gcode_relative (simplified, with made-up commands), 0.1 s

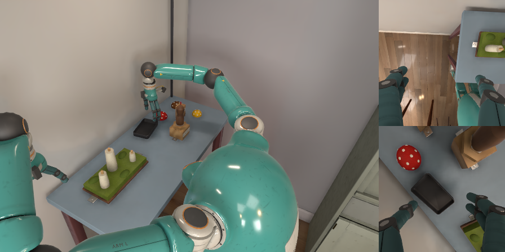R 553 -316 126, -1 0 -100, -88 48 0, 94, tips 0 -56 146, 12 55 147, -12 55 147. L 432 349 280, 1 0 -100, 0 -100 0, 126, tips 0 75 145, 12 -74 147, -12 -74 147. Base. Camera -100 548 865, 36 -71 -61, -88 -48 5

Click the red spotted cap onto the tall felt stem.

T1 G91 G1 X5.7 Y-22.0 Z-5.5 A0.0 B0.0 C0.0 S94.9
